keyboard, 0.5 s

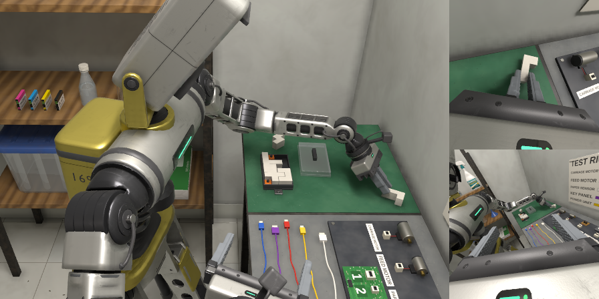R 68 538 457, 30 17 94, 94 12 -32, 110. L 468 875 997, 62 72 -32, -46 0 -89, 15. Base. Camera 880, 1 60 80, 100 -1 0

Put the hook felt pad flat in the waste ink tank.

L> a36 r49 w19 e8 x2
